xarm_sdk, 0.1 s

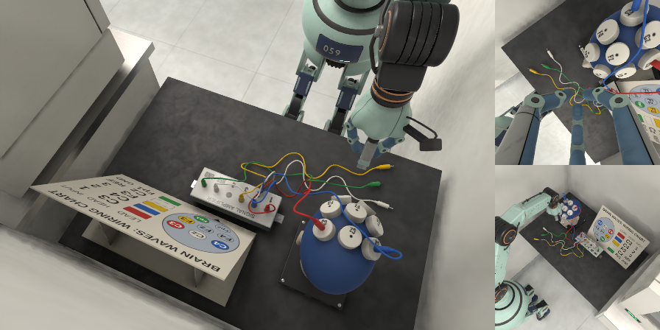R 557 133 299, 13 11 -99, 48 -87 -3, 20, tips 0 -18 147, 16 9 146, -16 9 147. Base. Camera 897 37 839, -39 -17 -91, -39 92 -1
arm.set_servo_cartesian([557.0, 132.8, 298.5, -178.0, -9.6, 28.7])
arm.set_gripper_position(121)
arm.move_thumb(0.0, -17.8, 146.7)
arm.move_index(16.0, 9.2, 146.3)
arm.move_middle(-15.6, 9.1, 146.7)
base.move(0.0, 0.0, 0.0)

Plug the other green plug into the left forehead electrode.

arm.set_servo_cartesian([519.9, 154.4, 251.7, -167.6, -5.4, 30.3])
arm.set_gripper_position(120)
arm.move_thumb(0.0, -18.1, 146.8)
arm.move_index(16.4, 9.4, 146.7)
arm.move_middle(-15.0, 9.2, 146.8)
